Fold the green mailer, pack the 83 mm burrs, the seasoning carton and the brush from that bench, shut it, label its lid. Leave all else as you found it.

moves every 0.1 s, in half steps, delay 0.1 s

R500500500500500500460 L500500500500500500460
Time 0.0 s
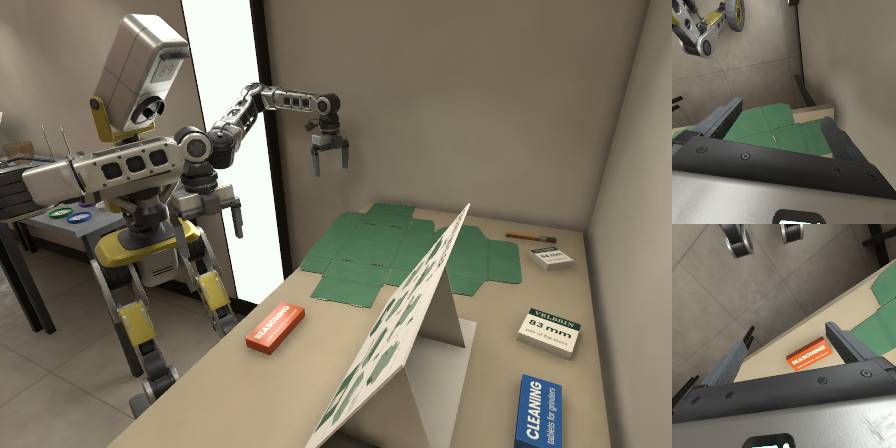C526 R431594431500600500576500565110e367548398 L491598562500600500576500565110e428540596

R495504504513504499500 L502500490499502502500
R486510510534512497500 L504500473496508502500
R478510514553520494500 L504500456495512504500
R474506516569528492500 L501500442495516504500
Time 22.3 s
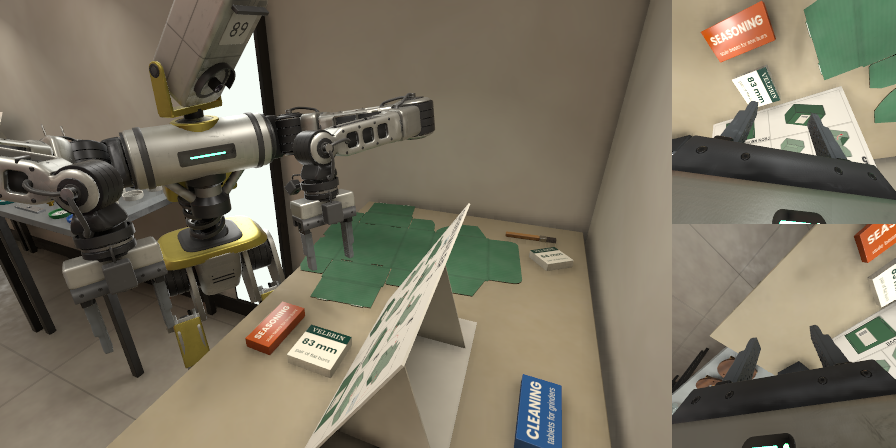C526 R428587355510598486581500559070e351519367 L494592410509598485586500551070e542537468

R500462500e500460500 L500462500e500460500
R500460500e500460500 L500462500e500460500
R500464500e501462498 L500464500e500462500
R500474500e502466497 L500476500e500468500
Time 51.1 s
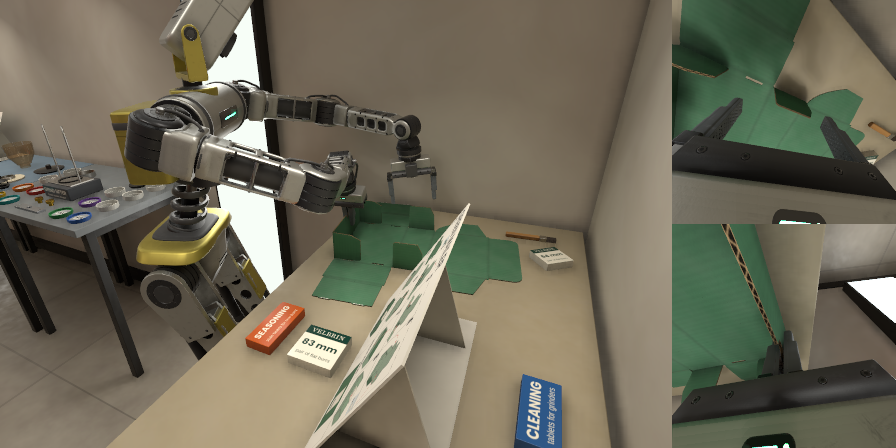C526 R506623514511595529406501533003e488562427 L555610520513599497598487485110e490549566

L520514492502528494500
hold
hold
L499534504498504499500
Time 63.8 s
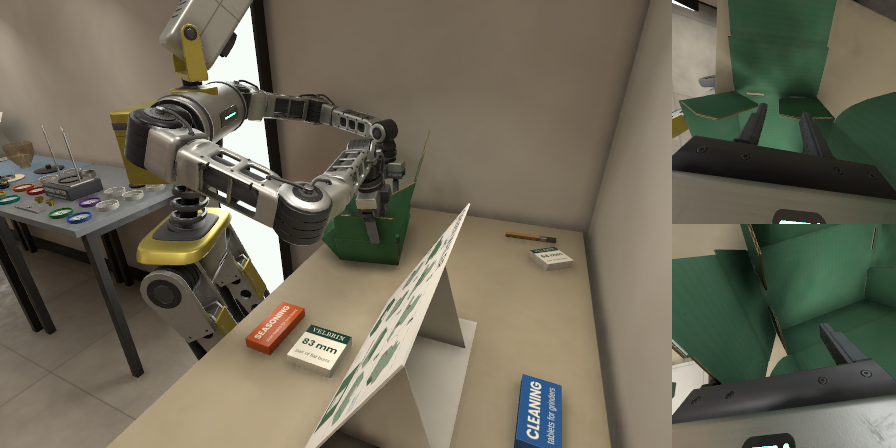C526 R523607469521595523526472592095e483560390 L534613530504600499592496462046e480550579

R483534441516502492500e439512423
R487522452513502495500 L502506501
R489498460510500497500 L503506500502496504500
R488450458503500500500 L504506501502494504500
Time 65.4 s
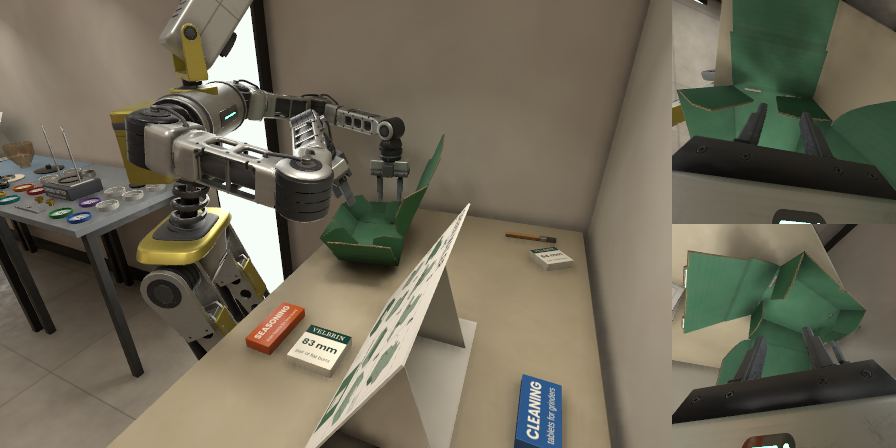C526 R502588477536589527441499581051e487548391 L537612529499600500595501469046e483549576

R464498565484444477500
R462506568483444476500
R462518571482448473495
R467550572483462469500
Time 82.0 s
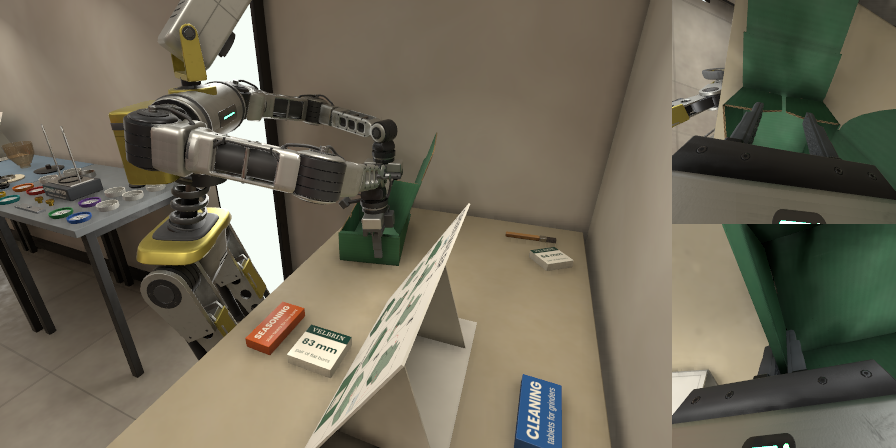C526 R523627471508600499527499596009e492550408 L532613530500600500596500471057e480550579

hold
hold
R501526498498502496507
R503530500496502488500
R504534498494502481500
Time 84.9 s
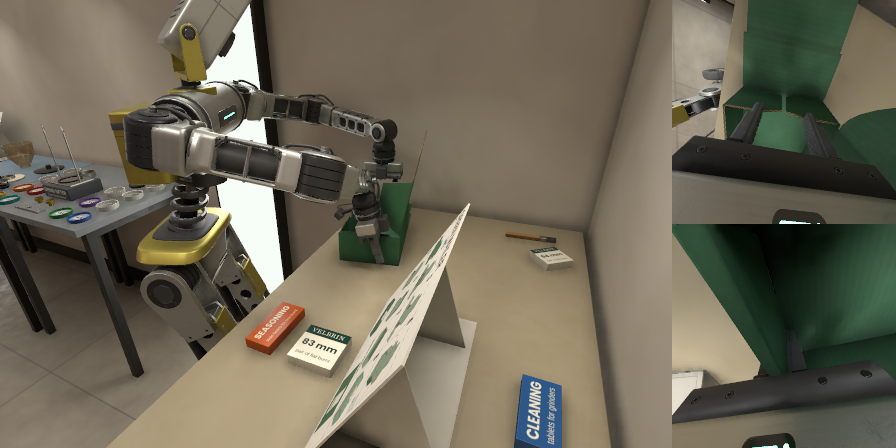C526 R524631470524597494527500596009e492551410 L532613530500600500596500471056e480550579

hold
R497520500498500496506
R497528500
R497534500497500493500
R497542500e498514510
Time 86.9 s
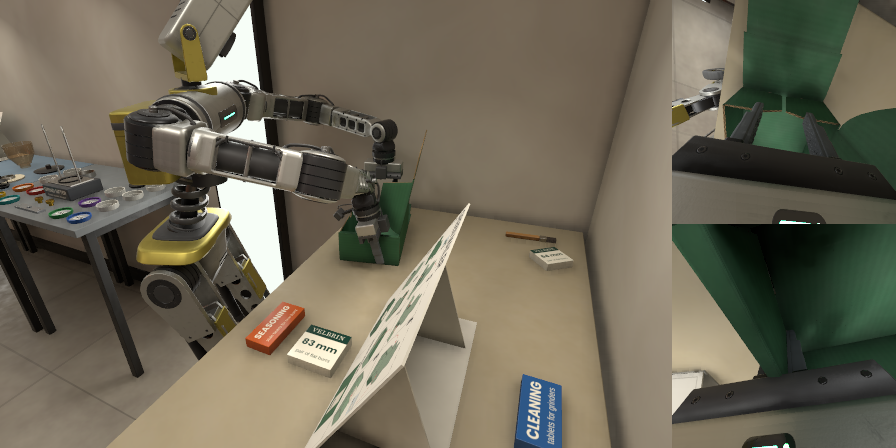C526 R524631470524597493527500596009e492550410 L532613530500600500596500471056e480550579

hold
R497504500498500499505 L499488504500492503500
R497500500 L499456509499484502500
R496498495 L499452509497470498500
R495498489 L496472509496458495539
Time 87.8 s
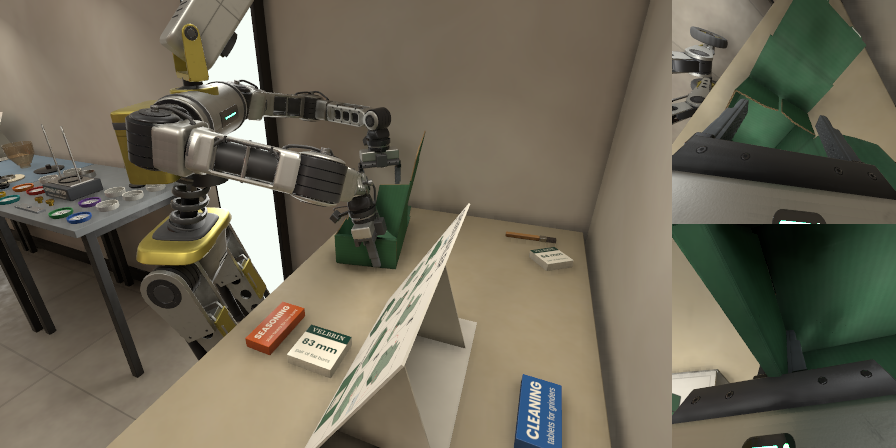C526 R521631464525597493528500596009e491550405 L529605531505600496599496515095e476548584

R472500436 L478504458493456495500
R469502432500504500500 L479504456493456495500
R468502431500504500500 L482506456493454495500e510504490
R468502434500504500500 L487508459492454497500e509510487
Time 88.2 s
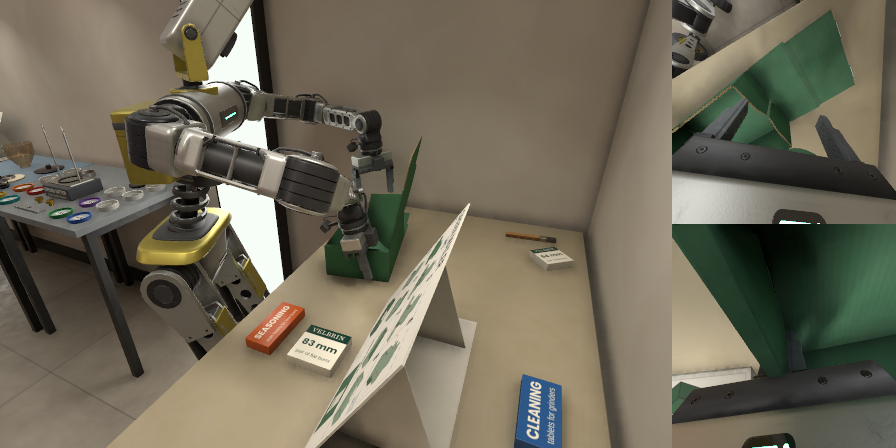C526 R515631450525597492531500595009e488547392 L525606521510599494588494548095e476550583

R472500439 L494512467492456497500e506516487
R474500443500502500500 L502520477491456499500e505516489
R479502453500504500500 L519530491490456500500
R484502467 L536540508489456502500
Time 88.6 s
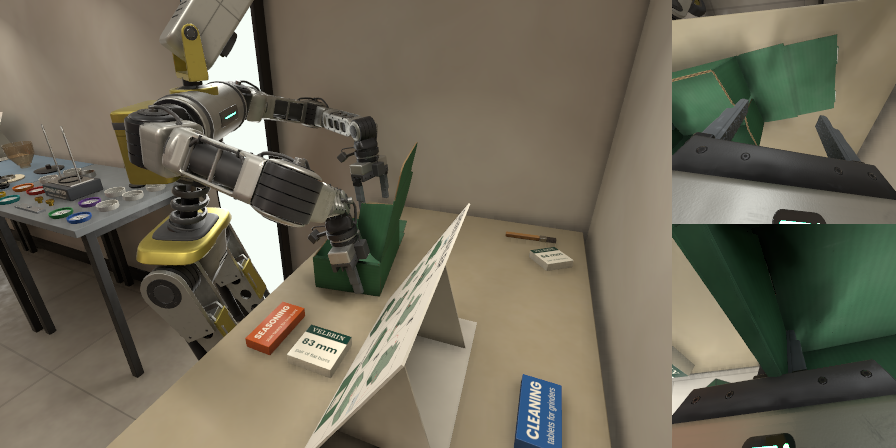C526 R509631436525597492533500594009e482545379 L524609515514599492566497575095e478552580

R491510481 L551546528486458502500
R497516493e500502503 L554548541486462502500
R500516497 L535532530492478501500
L513510509
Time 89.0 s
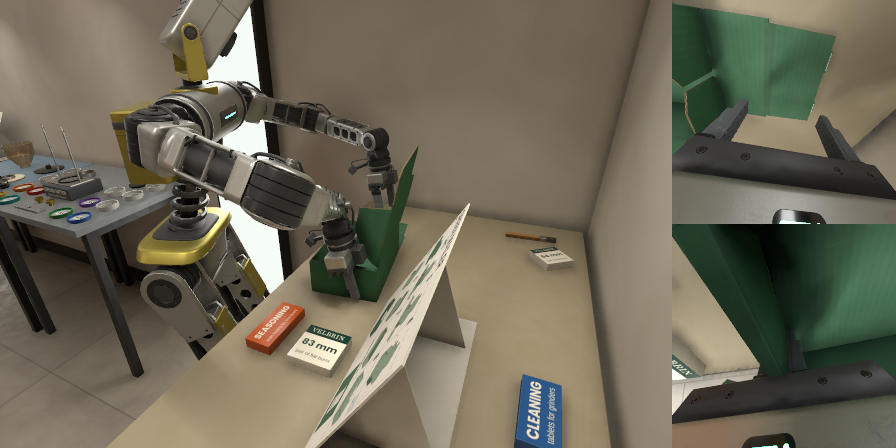C526 R507631433523597492534500594009e479545375 L535619521515598487541506591095e477557579

L503500500501500498500
L501500498
hold
hold
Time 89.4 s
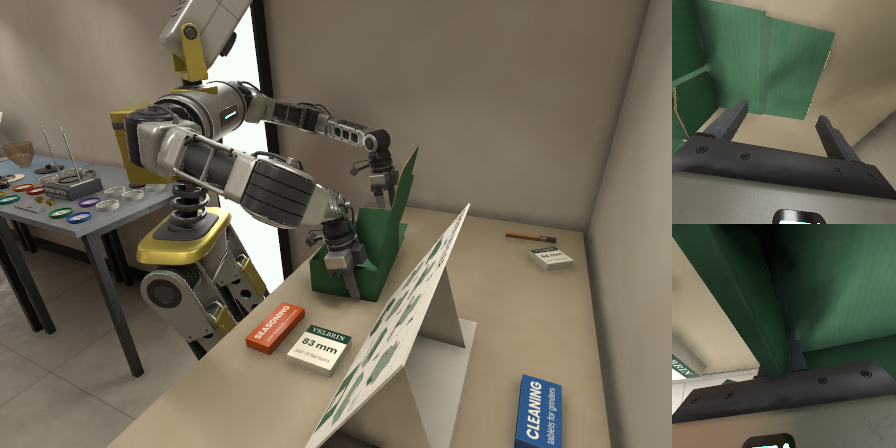C526 R507631433523597492534500594009e479544375 L535619522516598487540505591095e476557579

hold
L501500498
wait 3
L504526501504500512500
L508548503510500524500
L507552505511502522500
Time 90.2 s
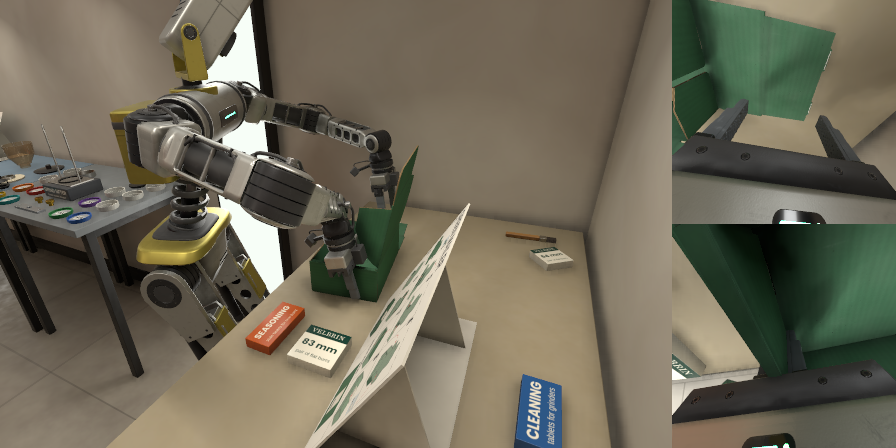C526 R507631433523597492534500594009e479544375 L536621521512599488540506591095e478558578

L505544503509502519500
L503536502505500511500
L501526498502500504500
L497514490
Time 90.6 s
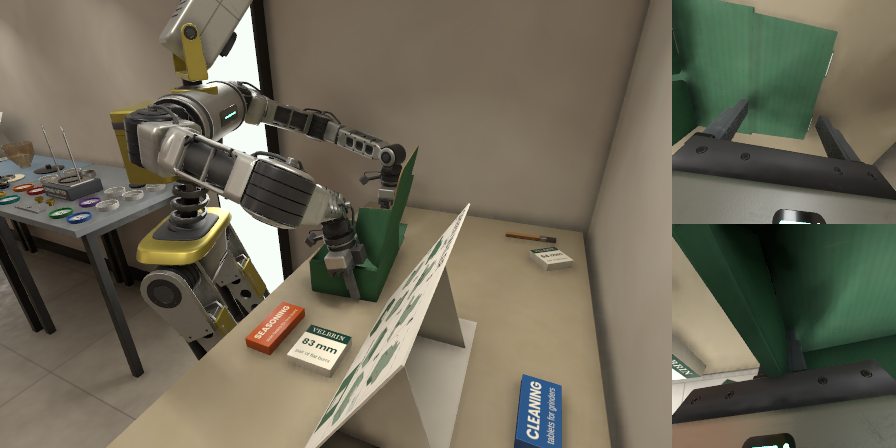C526 R507631433523597492534500594009e479544375 L537631522498600494540506591095e483561569

L494504484
L494504484
L496502488497500498500
L495496489489500488500
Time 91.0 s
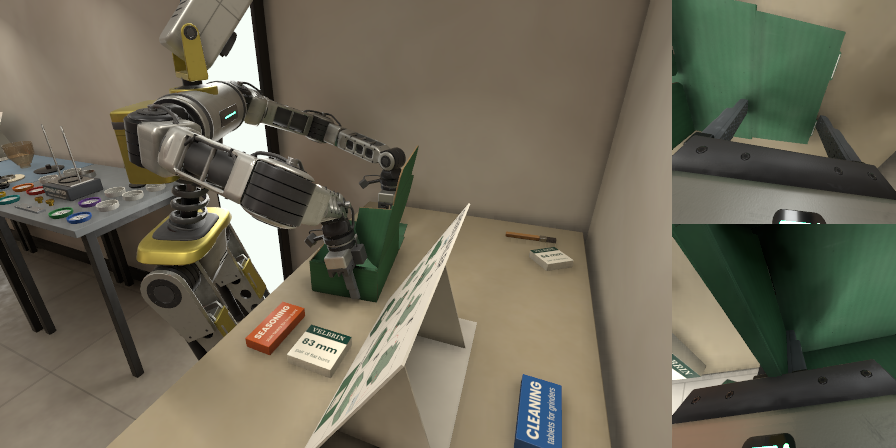C526 R507631433523597492534500594009e479544375 L536632521498600496540504592096e483562568

L497490490482500477500
L498486489479496471500
L499484487477494469500
L500484486477490469500
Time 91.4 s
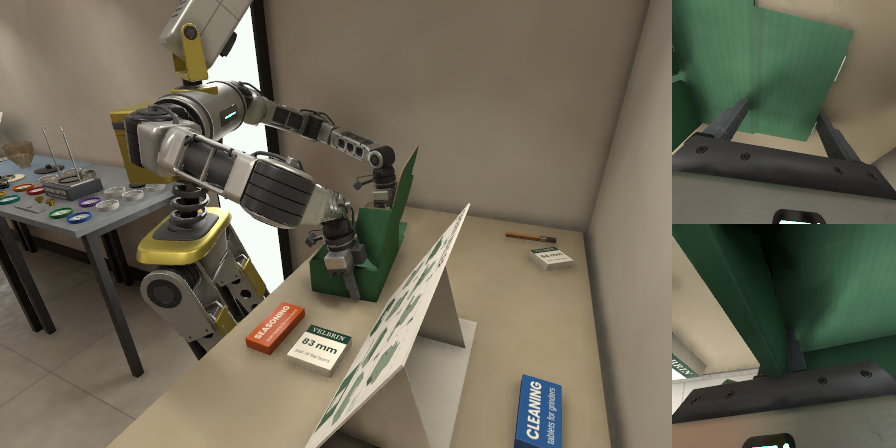C526 R507631433523597492534500594009e479544375 L536631521514598488539506592096e477562576

L503480485481488472500
L502472484485488482500e482490522
L500462483489490495500
L496450478490496500500
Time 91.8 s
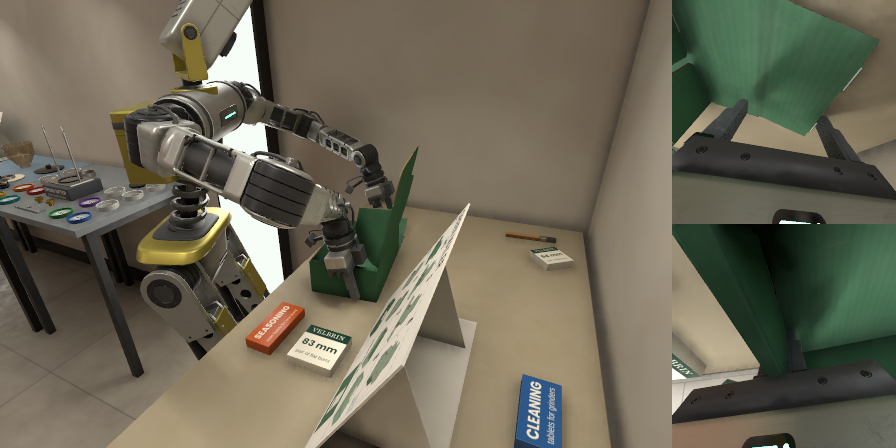C526 R507631433523597492534500594009e479544375 L537626520535591479532510594096e470562583

L492442473489500502500
L489438470487502505500
L487438466485506507500
L486444464481506506500
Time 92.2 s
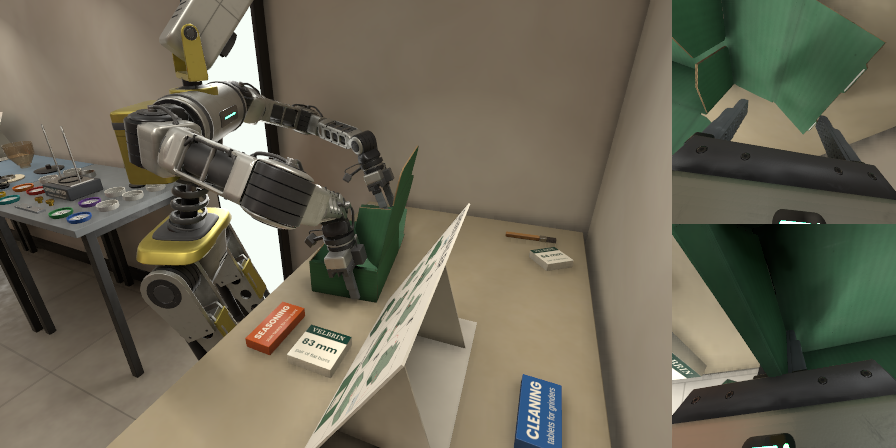C526 R507631433523597492534500594009e479544375 L536614516534590473530517594096e470558585

L487452466475506507500
L487458466475504512500
L489466468480504515500
L494480477488504511500
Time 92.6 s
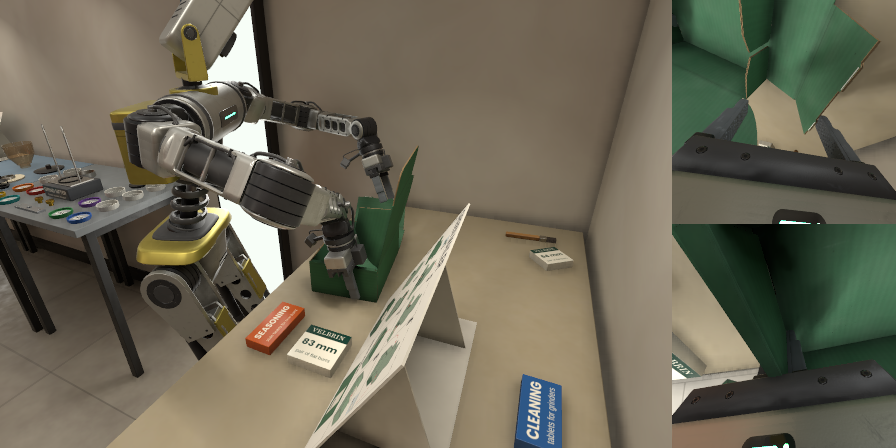C526 R507631433523597492534500594009e479544375 L533603509527587458531533589095e470556586

hold
hold
hold
L507528515498504510492
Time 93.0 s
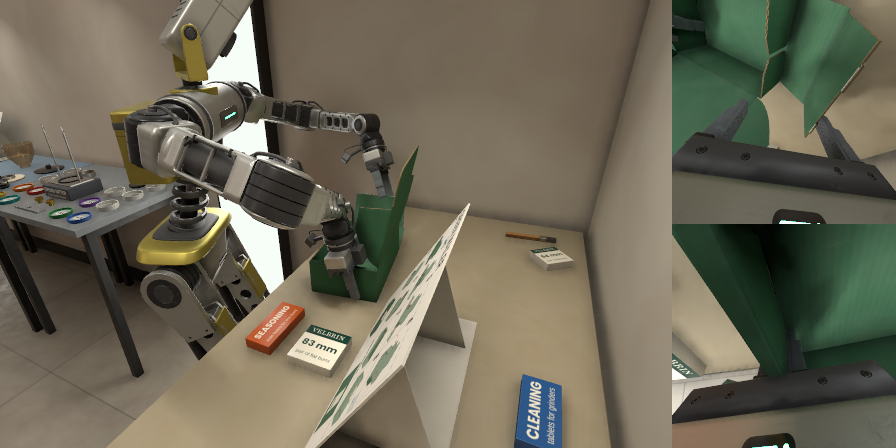C526 R507631433523597492534500594009e479544375 L532600506523586453531539587095e471556585

L512554525497508522485
L508552510500512527500
L498528486506512523500
L488488465502506514500
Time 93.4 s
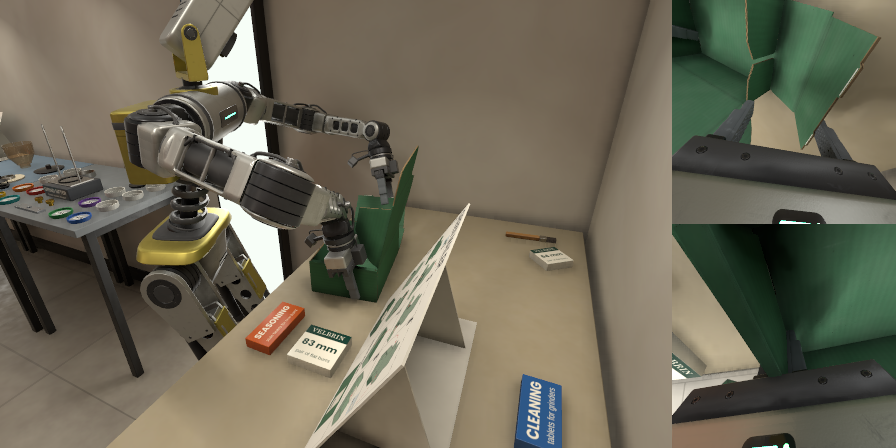C526 R507631433523597492534500594009e479544375 L533609509508587452530544585080e474558582

L483456451499502504500
L480450445503500500500e523482484
L481460440506500499500e528482478
L481472440507500497500
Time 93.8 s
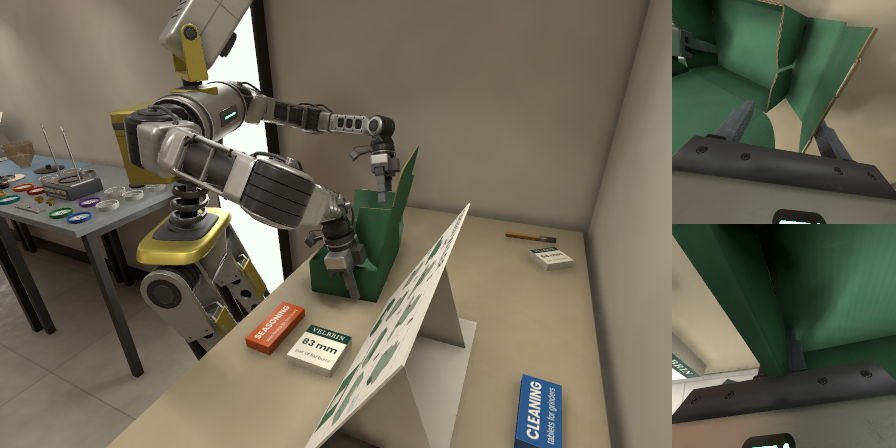C526 R507631433523597492534500594009e479544375 L530602500502588453530544585081e479557577

L481480440508500496500
L480490442507500497500
L482496446507500497500
L485500452507500497500
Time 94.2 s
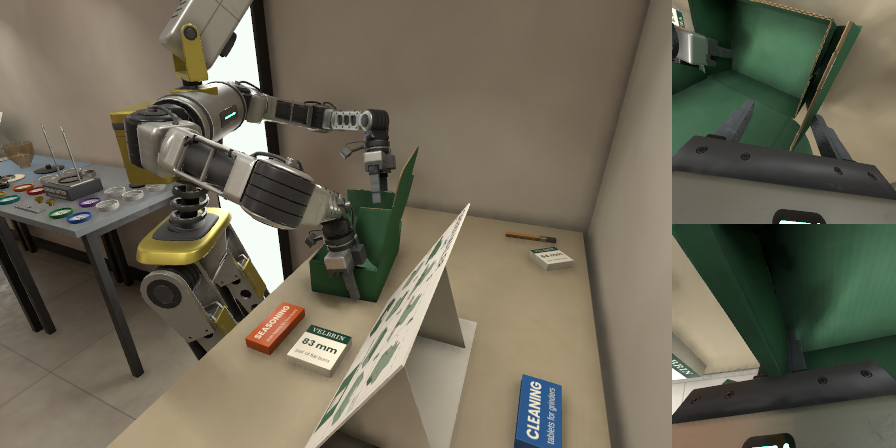C526 R507631433523597492534500594009e479544375 L525597486504591459531538587080e485555570

L487500459506500499500
L490506466507502500500
L490514469509502501500
L491520471510500500500
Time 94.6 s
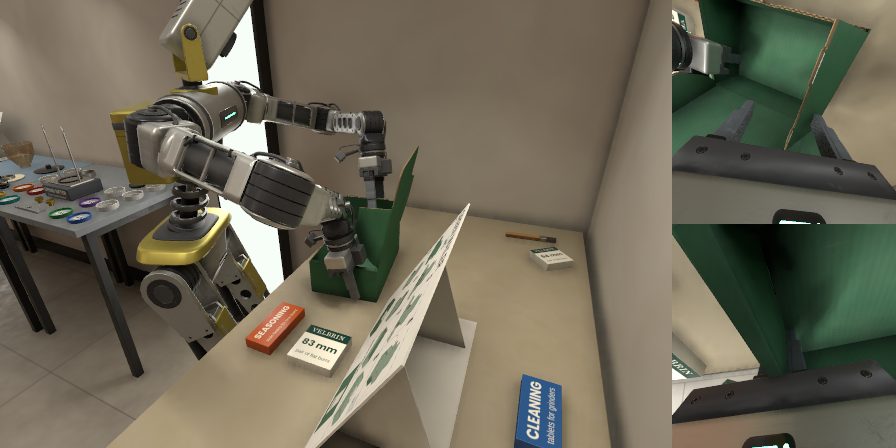C526 R507631433523597492534500594009e479544375 L522597477505593464532533589080e490555562

L493526475512500501500
L493530478513502502500
L494532481515504503500
L496534485514502505500
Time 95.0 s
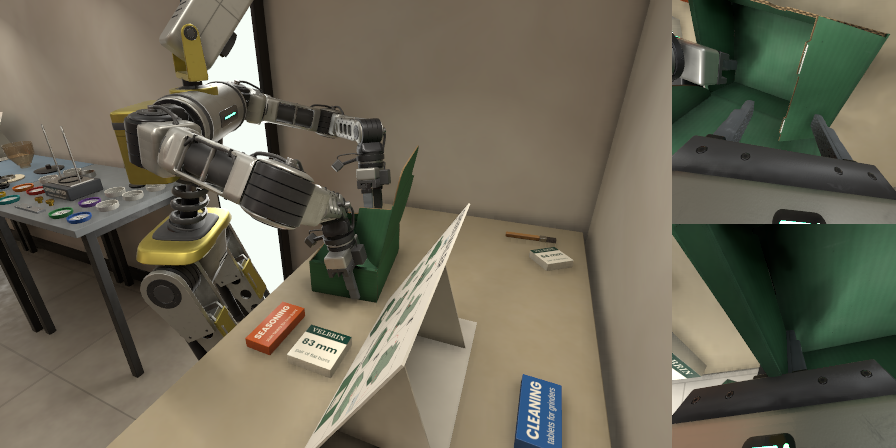C526 R507631433523597492534500594009e479544375 L520602472504596473532524592081e493556554

L498534489514502505500
L499528494513500502500
L500520497511500498500
L501512498507500497500
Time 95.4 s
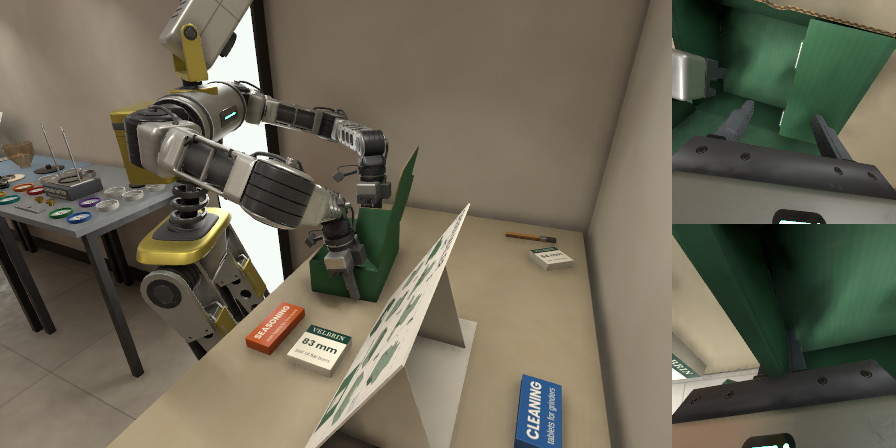C526 R507631433523597492534500594009e479544375 L519609470502599485533514593080e495557546

hold
hold
L507506515504500498460
L511510530510500497460
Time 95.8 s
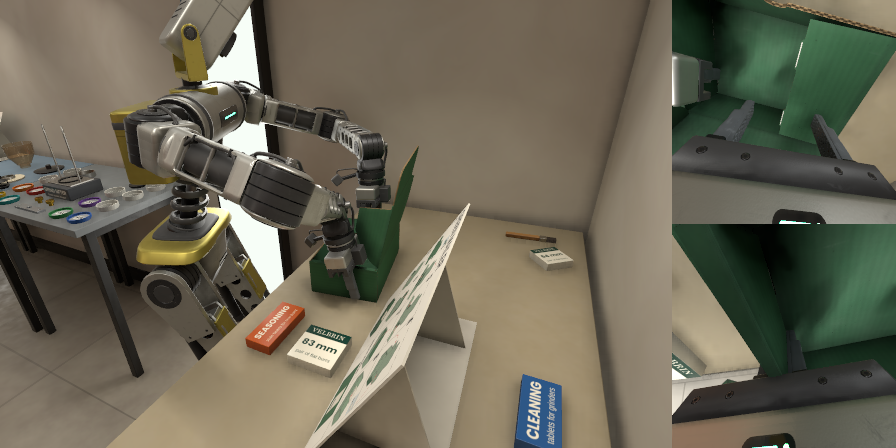C526 R507631433523597492534500594009e479544375 L519610470503599488533510594080e496557545

L514510536512500496460
L513508534512500496464e501488508
L509506521516500494500e507486490
L506504512523500492500e510486475
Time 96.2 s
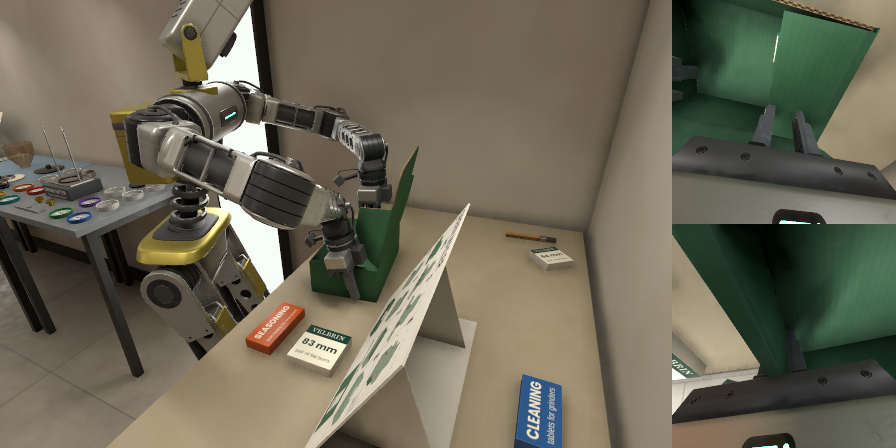C526 R507631433523597492534500594009e479544375 L522611477506600497533500594014e496555547

L509500521523500492500
L515494535520500492540
L517492541512500496540
L515496538503500500540
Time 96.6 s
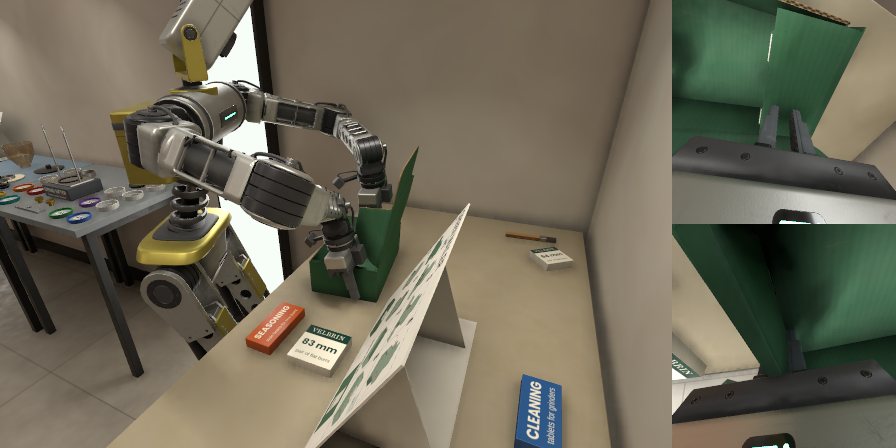C526 R507631433523597492534500594009e479544375 L524611482512598514533483593032e497552544

L510502524494500501540
L505510511489500505540
L503520507481500509540
L502528504473500510535
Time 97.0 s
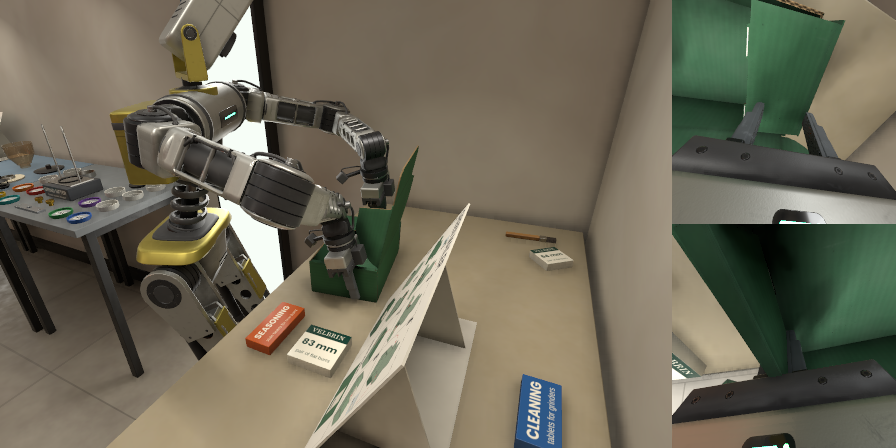C526 R507631433523597492534500594009e479544375 L525610487511599510533487593055e496552549

L500532497477498508500
L495534487487500505500
L496530485497500500480
L497530490504500498470
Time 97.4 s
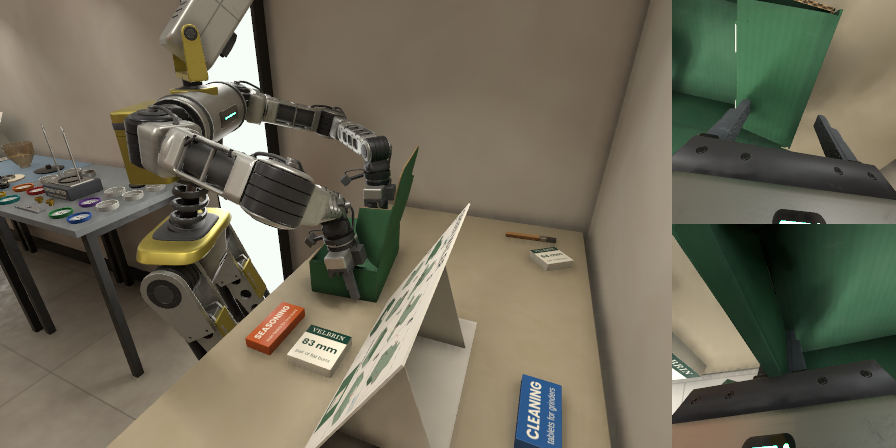C526 R507631433523597492534500594009e479544375 L525616486505600494533504594090e493557555

L501534498508500499500
L504536505510500497487
L504532508510500497500
L503532510508500499483
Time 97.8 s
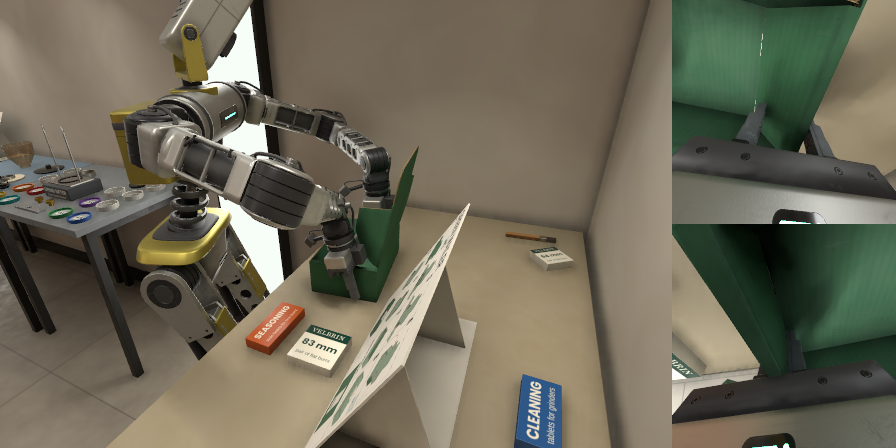C526 R507631433523597492534500594009e479544375 L525622485507600499533499594047e493559552

L506532512
L499536504500502500490
L501524508493500503490e494504513
L502522511490500503490
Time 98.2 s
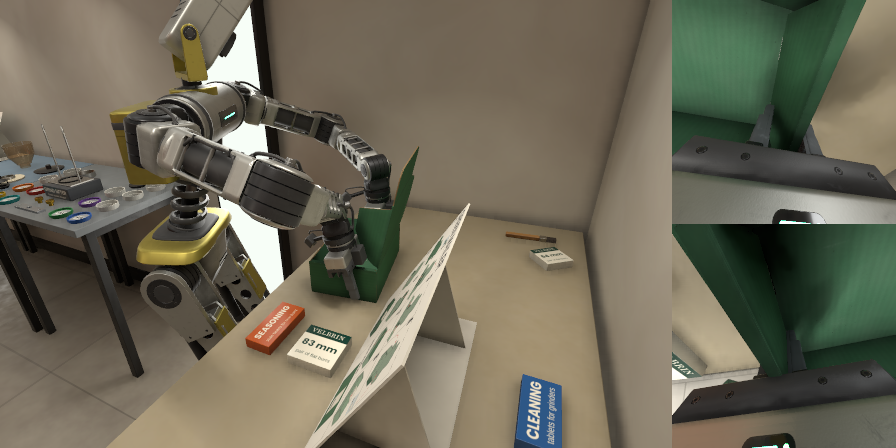C526 R507631433523597492534500594009e479544375 L526626488508600500534497594027e492561552

L502522514493500503490
L504520512496500502490
L502522511506500499490
L503522510512500496491
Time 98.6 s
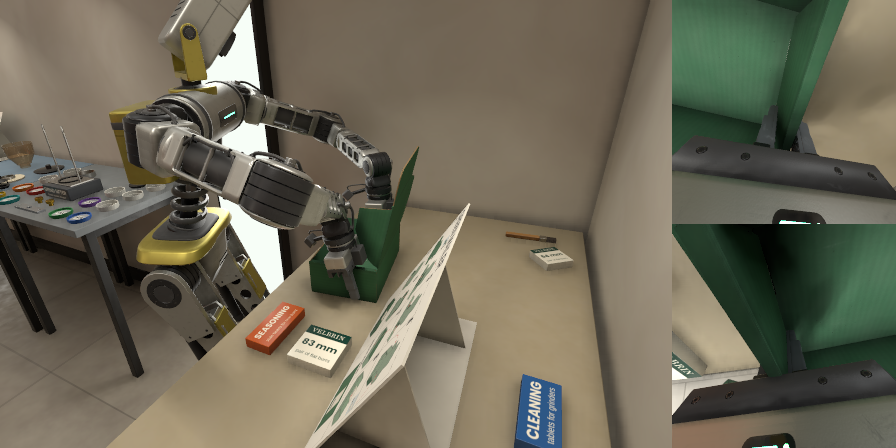C526 R507631433523597492534500594009e479544375 L526626489505600492534506594018e491560556

L503522510511498498492
L501522508506500499493
L499520504503500500495
L499518502502500501495
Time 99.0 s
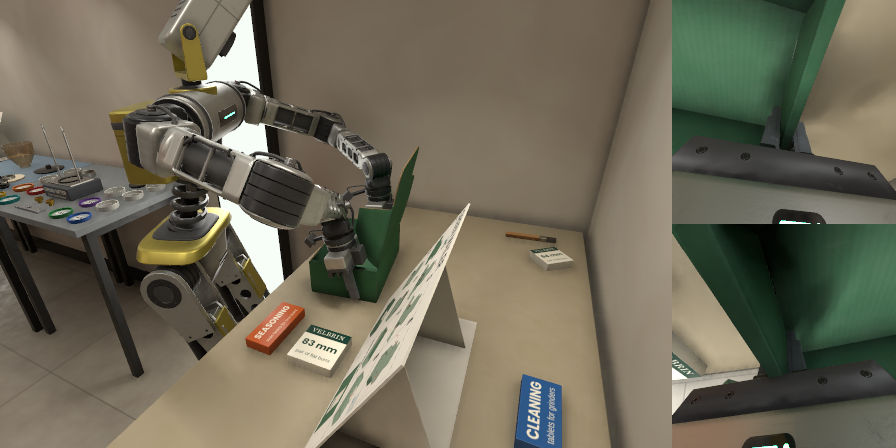C526 R507631433523597492534500594009e479544375 L527627489507600497534501594009e491560555

hold
hold
L499522502497500493506
L502528501494500484500
L502534501492500480506
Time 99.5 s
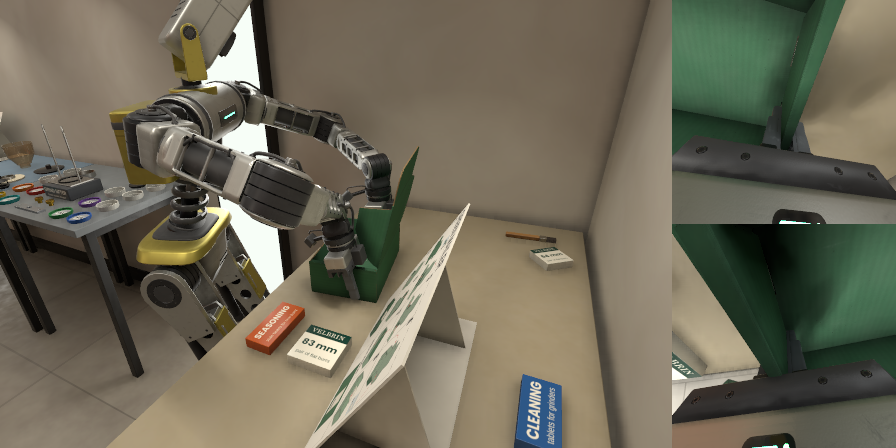C526 R507631433523597492534500594009e479544375 L527627489508600497534500594010e491560555

L498540503493500483500
L496546502493500485500
L495548504496500488500
L495546504497500493500
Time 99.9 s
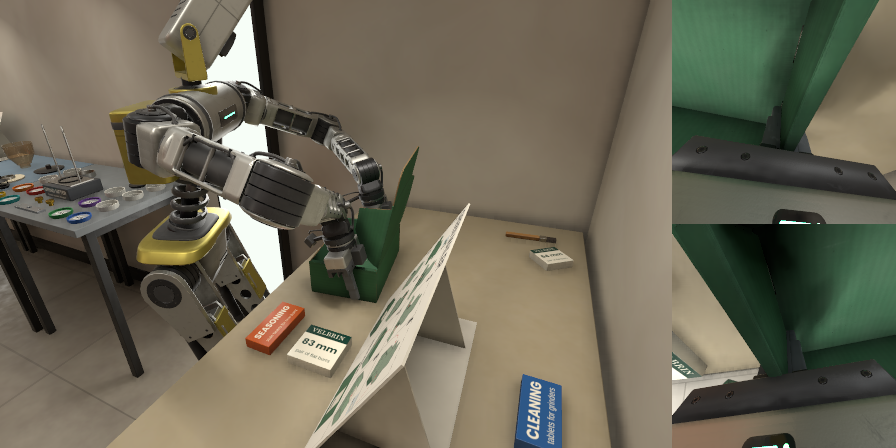C526 R507631433523597492534500594009e479544375 L528630489523597492534500594010e488563559

L492550504498500496500
hold
hold
hold
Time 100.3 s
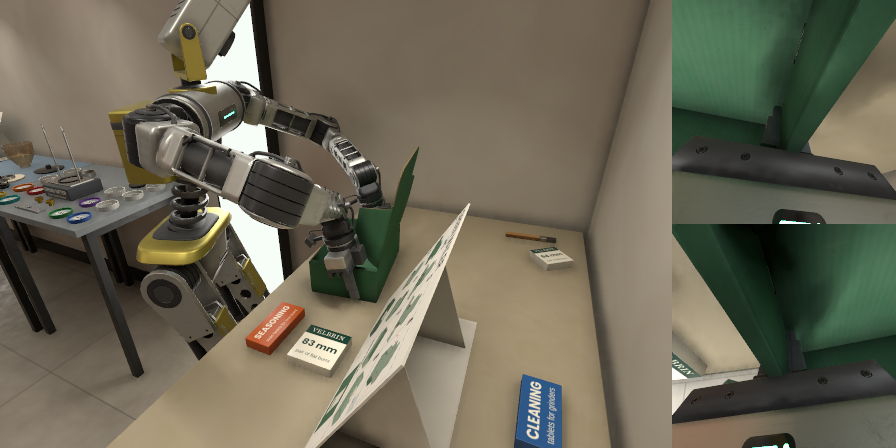C526 R507631433523597492534500594009e479544375 L529631489526596491533500594010e488563559

hold
L491538506500500500500
L491528506499500502500
L489520505500500503500
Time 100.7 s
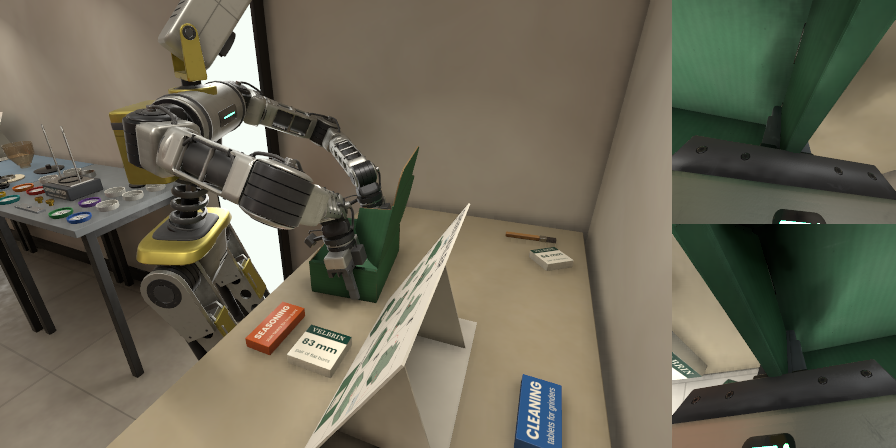C526 R507631433523597492534500594009e479544375 L529631489526596491533500594009e488563559

L489514505
hold
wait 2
R502500501500500500500 L502502501500500500500
hold
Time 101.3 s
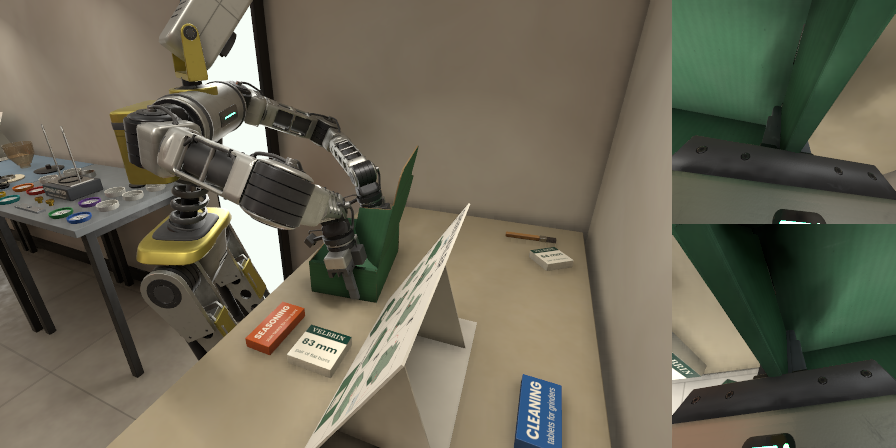C526 R507631433523597492533500594009e479544375 L528631489525596491533500594009e488563559

R502502501
R500502500 L500502500
hold
R500502500500500500521 L500502500500500500521
hold
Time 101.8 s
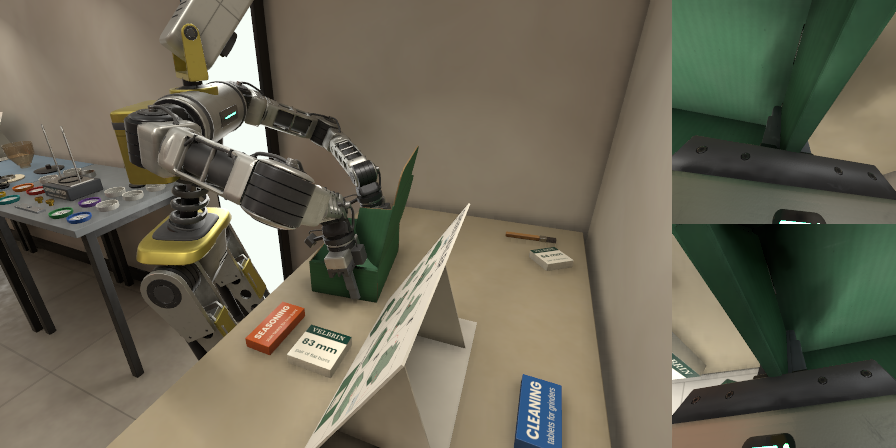C526 R507631433523597492533500594009e479544375 L528631489525597491533500594009e488563559

hold
hold
R500502500
hold
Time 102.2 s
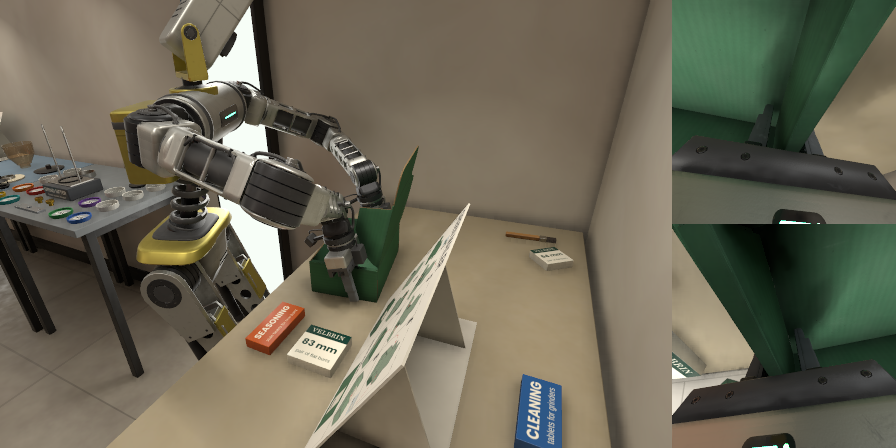C526 R507631433523597492533500594030e479544375 L528631489524597491533500594030e488563559

hold
hold
R500496500498500499500 L500496500
R498462499498500496500 L494466501500502500500
R496424502 L493434503
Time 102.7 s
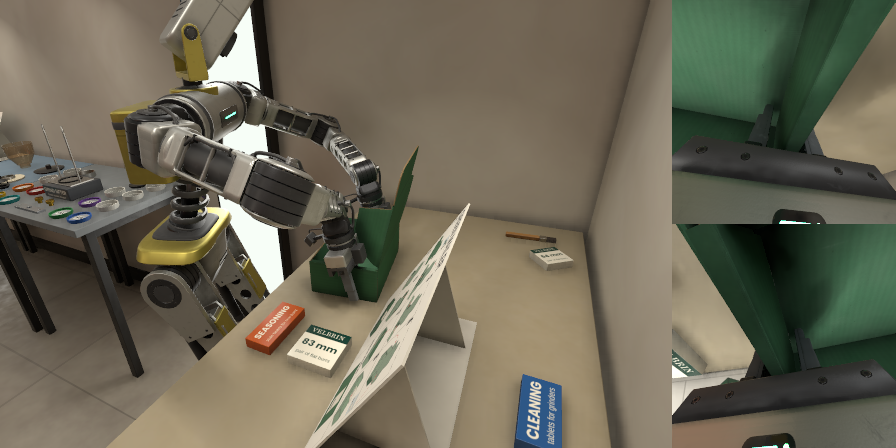C526 R507629433523597492533500594030e479544375 L528630489524597492533500594030e488563559

R488404506e496444488 L492416501
R477404501499500502540 L488412506
R462418478499502502540 L469418523500498503500
R451442448499504502540 L456432545505498506500
